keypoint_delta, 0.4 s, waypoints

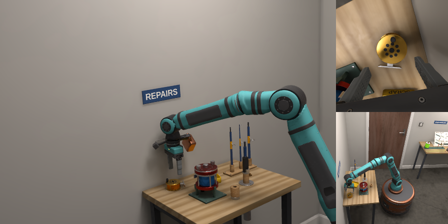R -13 627 1653, 1 100 0, -43 0 90, 83. Base. Camera 722, -2 20 98, 100 8 0

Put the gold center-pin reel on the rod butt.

R486509497492500497504500502 B500500500
